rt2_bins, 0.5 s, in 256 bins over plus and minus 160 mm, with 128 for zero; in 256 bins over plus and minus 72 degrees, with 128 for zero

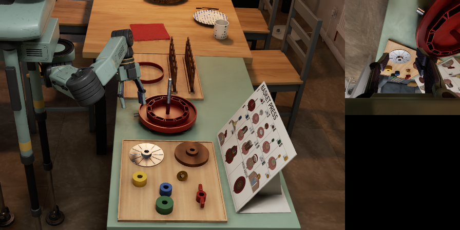R 511 -51 146, 18 -37 -91, 90 44 0, 66. Base. Camera 522 -1548 1187, 8 80 -59, 100 -5 7

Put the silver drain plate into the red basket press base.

0 163 37 85 116 123 94 114 128 128 128
